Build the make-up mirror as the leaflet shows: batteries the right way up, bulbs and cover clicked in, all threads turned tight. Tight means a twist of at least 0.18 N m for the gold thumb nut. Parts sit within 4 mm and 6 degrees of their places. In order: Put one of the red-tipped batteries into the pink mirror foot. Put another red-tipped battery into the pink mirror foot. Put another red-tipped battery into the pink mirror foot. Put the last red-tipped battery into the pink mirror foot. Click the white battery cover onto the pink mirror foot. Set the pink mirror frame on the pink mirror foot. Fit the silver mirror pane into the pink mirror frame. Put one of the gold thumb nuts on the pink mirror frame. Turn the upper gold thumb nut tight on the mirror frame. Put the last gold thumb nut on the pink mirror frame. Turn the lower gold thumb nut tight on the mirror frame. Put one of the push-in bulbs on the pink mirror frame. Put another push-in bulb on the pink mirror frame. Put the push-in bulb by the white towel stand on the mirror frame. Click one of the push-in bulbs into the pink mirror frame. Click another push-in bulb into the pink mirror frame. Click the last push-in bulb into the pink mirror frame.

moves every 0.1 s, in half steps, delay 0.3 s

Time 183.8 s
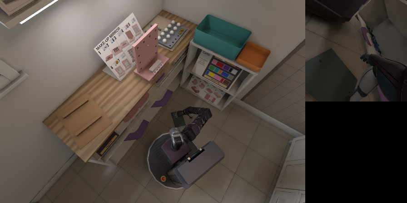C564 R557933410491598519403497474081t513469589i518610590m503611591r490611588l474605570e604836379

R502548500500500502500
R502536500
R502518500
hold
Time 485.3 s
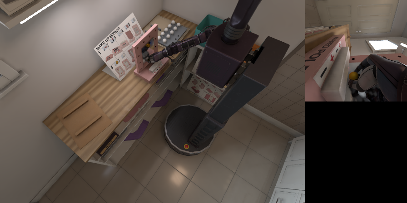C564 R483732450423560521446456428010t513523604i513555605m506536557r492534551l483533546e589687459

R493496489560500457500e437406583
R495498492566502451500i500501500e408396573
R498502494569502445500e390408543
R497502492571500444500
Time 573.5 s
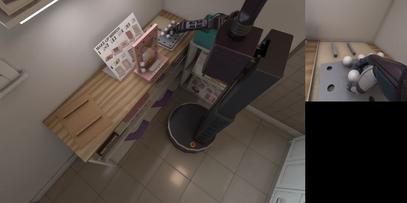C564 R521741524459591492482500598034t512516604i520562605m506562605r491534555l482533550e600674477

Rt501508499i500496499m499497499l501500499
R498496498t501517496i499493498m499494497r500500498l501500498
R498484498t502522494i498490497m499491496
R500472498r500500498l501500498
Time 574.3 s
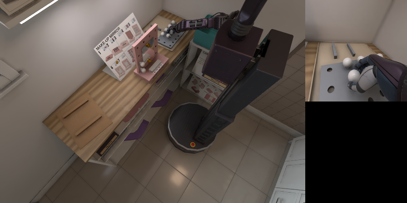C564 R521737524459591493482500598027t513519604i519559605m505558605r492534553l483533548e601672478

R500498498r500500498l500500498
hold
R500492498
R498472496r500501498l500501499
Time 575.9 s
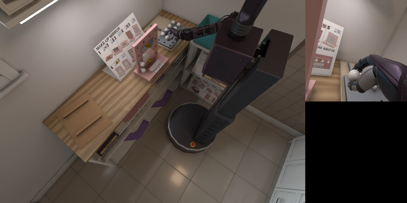C564 R516716489445581519459454579027t513519604i520558605m505558605r492536547l482535543e615676471

R484486420531480509500
R482486420531480509500
R478484424531480511500
R476484426531480511500e488524477
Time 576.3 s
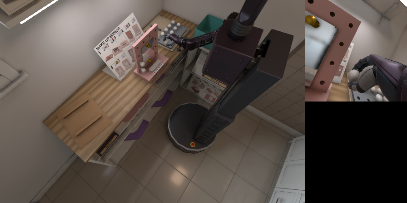C564 R513713474437573528453437562027t513519604i520558605m505558605r492536547l482535543e616683464

R474486428531480511500
R470486431529480510500
R467484433529480508500
R467484435531480509500
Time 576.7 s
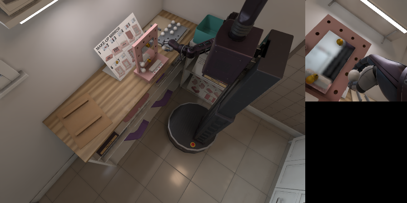C564 R508709459428561534451421538027t513519604i520558605m505558605r492536547l482535543e613689458

R467484435531480511500
R465484435531478511500
R465484435531478509500e464510497
R467486437529480508500e462508499
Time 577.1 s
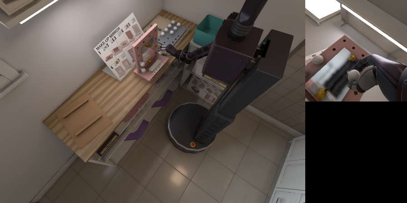C564 R501706445419548535453412512027t513519604i520558605m505558605r492536547l482535543e608693454

R465484435529480508500e460508499
R465484435531480509500
R463484441531480509500
R453486456527482508500
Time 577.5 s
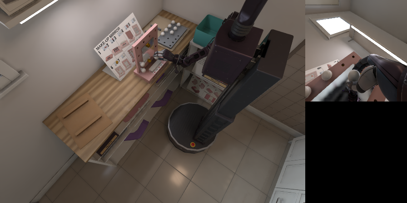C564 R494702431412534532460410485027t513519604i520558605m505558605r492536547l482535543e600696453

R444488475521484508500
R444494503512490505500
R450498524504496500500
R464500525
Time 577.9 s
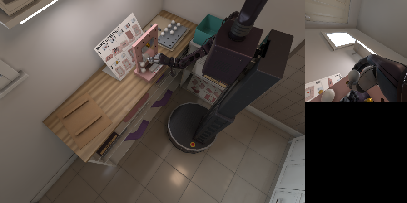C564 R484699422406522526469413462027t513519604i520558605m505558605r492536547l482535543e589696453

R476498518
R487498507
hold
Rt501521494
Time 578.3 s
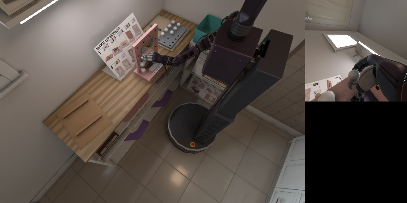C564 R475698426406522525470413460027t513519604i520558605m505558605r492536547l482535543e582694455

hold
R498500500502500500500
R494500505504498504500
R487500509505496506500
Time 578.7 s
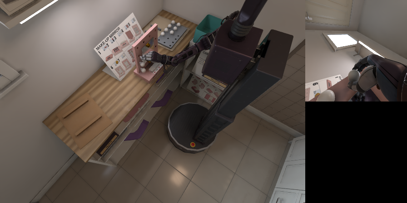C564 R475698427406522525470413460027t512519604i520558605m505558605r492536547l482535543e582694455

R483500511
R485500509
R492500503
R496498500
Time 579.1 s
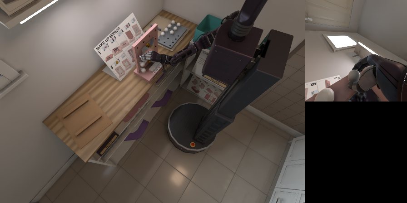C564 R473698429405518524473414457027t512519604i520558605m505558605r492536547l482535543e579693457

hold
hold
R498500500t501515496i499492498m500493498
R494500502t500504499i500498499m500498499
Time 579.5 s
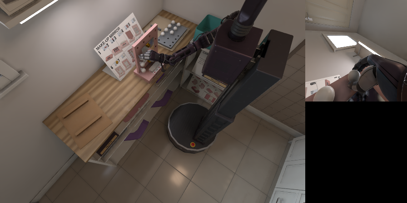C564 R471698429405519524473414457027t512519604i520558605m505558605r492536547l482535543e578692457

Rt500499500i500501500m500501500
R498500500t500497500i500504500m500503500
Rt500496500i500505500m500506500
Rt501492500i500509500m500510500r500499504l501498502
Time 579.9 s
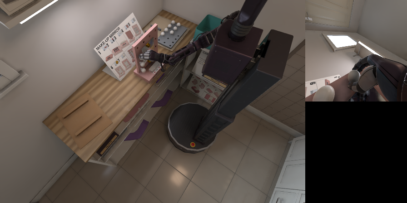C564 R471698430405518524473414457029t512517604i520559605m505559605r492536547l482535543e577692457

Rt501494500m500507500r500499503l500498505
Ri500504500r500498504l500499503
R504498496r500499504l500500502
R523494492l500500501
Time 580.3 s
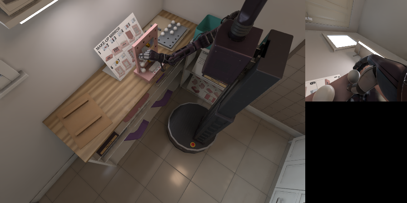C564 R471698430405518524473414457045t512510604i520567605m505568605r492535550l482533545e577692458

R543492489r500501503
R562494497498504496500t500501500r500500502l500500501
R571500512497508492500l500500501
R571512538495512486500l500500501
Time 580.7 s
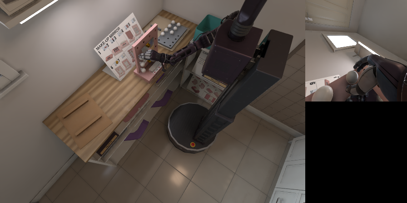C564 R475697429405519524473414457046t513509604i520568605m505568605r492534554l482533547e582692458

R567524564494516477500l501500502
R564530576492518475500
R562530575492520475500
R562530575492520473500
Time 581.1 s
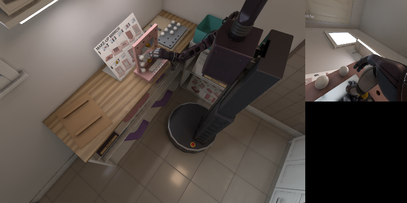C564 R491700437410530531460416463046t513510604i520568605m505568605r492534555l482533549e598690462

R560528577492520473500
R551528582492520475500
R543530588494520475500
R530530593494518473500e515452533
